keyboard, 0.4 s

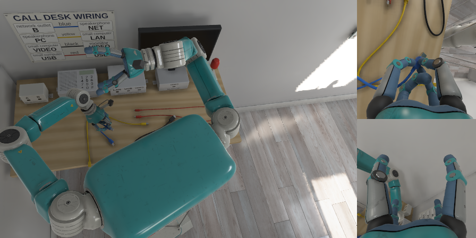R -138 567 412, -95 7 -30, -30 4 95, 126, tips 0 -73 123, 72 0 123, 0 72 123, -72 0 123. L -175 1096 482, 44 88 -17, 84 -47 -28, 0, tips 0 15 123, 12 0 123, 0 17 79, -10 0 121. Base. Camera 1196, 13 89 44, 99 -15 0

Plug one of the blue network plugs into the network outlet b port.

L> a37 r11 w11 q16 j3 thumb 0 -3 -2
